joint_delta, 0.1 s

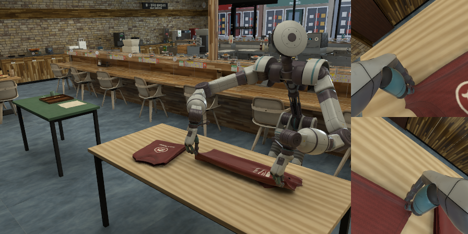R joints 91 49 -78 86 64 -69 40, 782 -288 77, -35 1 -94, 94 0 -35, 0, tips 22 47 153, 30 65 155, 4 58 153. L joints 62 33 -25 87 38 -92 18, 778 313 77, -35 0 -94, -94 2 35, 0, tips 21 -46 154, 30 -63 155, 6 -62 154. Torso joints 449. Base. Camera 2153 931 909, -67 -68 -30, -71 71 -4

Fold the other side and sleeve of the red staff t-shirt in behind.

R501468499440513495469501t504536482i499475488m503490494 L521483488447498505483501t505460481i498526487m501510495 B500500500
